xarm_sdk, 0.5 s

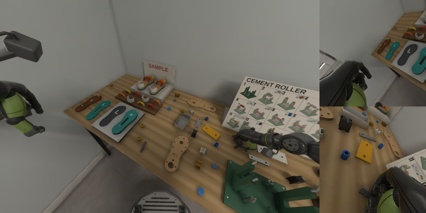R 372 -410 1, -1 0 -100, 91 42 -1, 2, tips 18 31 107, 19 54 109, 6 44 69, -10 40 62, -21 39 56. L 261 299 333, 0 0 -100, -77 -64 0, 38, tips 15 -10 115, 15 -84 116, 6 -44 74, -10 -40 66, -21 -39 59. Base. Head 1 44. Camera 101 1 542, 72 1 -70, 2 -100 0
right.set_servo_cartesian([371.8, -410.3, 0.7, -179.5, -0.2, 114.7])
right.set_gripper_position(20)
right.move_thumb(17.6, 31.4, 107.3)
right.move_index(19.0, 53.8, 108.8)
right.move_middle(6.2, 43.6, 69.5)
right.move_ring(-9.7, 40.2, 62.1)
right.move_little(-20.8, 39.1, 55.8)
left.set_servo_cartesian([261.5, 299.0, 332.7, -180.0, 0.3, -49.9])
left.set_gripper_position(340)
left.move_thumb(15.3, -10.4, 114.7)
left.move_index(14.9, -83.6, 115.6)
left.move_middle(6.2, -43.9, 74.5)
left.move_ring(-9.7, -40.4, 65.9)
left.move_little(-21.3, -38.8, 59.4)
base.move(0.0, 0.0, 0.0)
head.move(1.0, 44.2)

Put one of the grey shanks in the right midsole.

right.set_servo_cartesian([373.5, -394.8, 47.8, -179.5, -0.2, 117.9])
right.set_gripper_position(0)
right.move_thumb(17.6, 34.2, 104.8)
right.move_index(20.0, 47.2, 105.2)
right.move_middle(6.3, 43.7, 64.8)
right.move_ring(-9.7, 40.3, 57.6)
right.move_little(-20.3, 40.0, 53.4)
left.set_servo_cartesian([262.0, 298.7, 332.7, -180.0, 0.3, -49.9])
left.set_gripper_position(338)
left.move_thumb(15.3, -11.0, 114.5)
left.move_index(14.6, -83.0, 115.6)
left.move_middle(6.2, -43.9, 74.6)
left.move_ring(-9.7, -40.4, 66.0)
left.move_little(-20.5, -38.2, 58.5)
base.move(0.1, 0.0, 0.0)
